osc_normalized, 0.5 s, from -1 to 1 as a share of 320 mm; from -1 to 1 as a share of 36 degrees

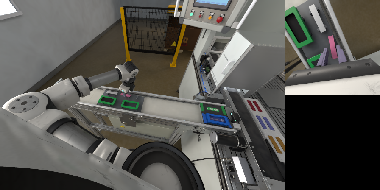R 610 300 43, 6 28 -96, 100 -4 5, 27. Base. Head 22 50. Camera 241 29 552, 60 24 -77, 38 -93 0

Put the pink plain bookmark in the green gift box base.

[0.003, 0.006, -0.027, 0.000, 0.000, 0.000, 1.00, 0.000, 0.000, 0.000, 0.000, 0.000]
